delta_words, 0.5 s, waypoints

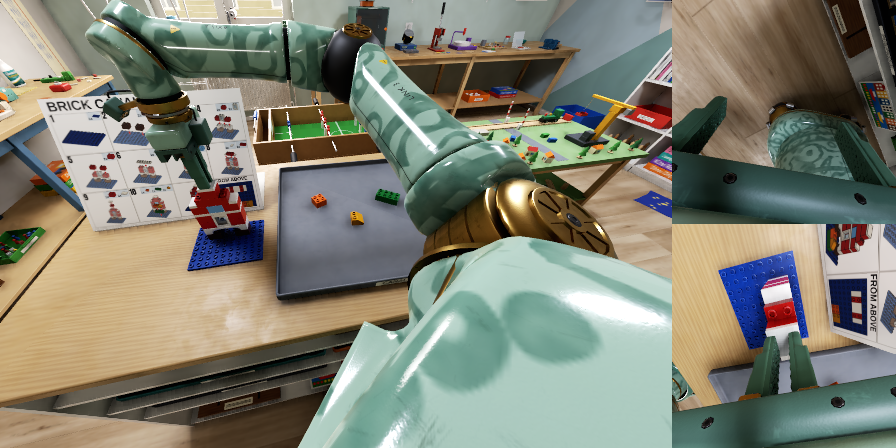R -264 261 374, 0 100 0, -19 0 98, 12. L -350 561 -144, 0 100 0, 53 0 85, 110. Base. Head -58 46. Camera 1226, 0 72 69, 100 0 0

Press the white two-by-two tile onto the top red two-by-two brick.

R right 41 up 15 away 13 cw 2 L right 0 B500500500
